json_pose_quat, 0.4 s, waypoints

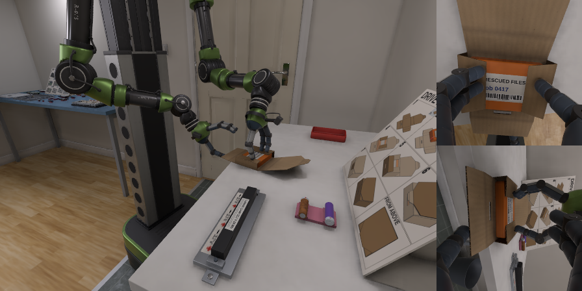R 383 11 50, 92 29 -27, 26 8 96, 100, tips 0 -59 146, 12 58 147, -12 58 147. L 504 25 43, 11 1 -99, -1 -100 -1, 64, tips 0 41 145, 12 -39 147, -12 -41 147. Base. Camera 828 -599 355, -58 72 -38, 78 62 -2
{"right": {"position": [0.383, 0.011, 0.050], "rotation": [0.358, 0.473, 0.643, 0.485], "gripper": 0.100, "thumb": [0.000, -0.059, 0.146], "index": [0.012, 0.058, 0.147], "middle": [-0.012, 0.058, 0.147]}, "left": {"position": [0.504, 0.025, 0.043], "rotation": [0.004, -0.999, 0.005, -0.054], "gripper": 0.064, "thumb": [0.000, 0.041, 0.145], "index": [0.012, -0.039, 0.147], "middle": [-0.012, -0.041, 0.147]}, "base": [0.000, 0.000, 0.000]}

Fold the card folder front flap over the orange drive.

{"right": {"position": [0.391, 0.009, 0.082], "rotation": [0.366, 0.475, 0.627, 0.497], "index": [0.012, 0.058, 0.146]}, "left": {"position": [0.502, 0.027, 0.031], "rotation": [0.009, -0.999, 0.005, -0.052], "gripper": 0.065, "thumb": [0.000, 0.043, 0.145]}}
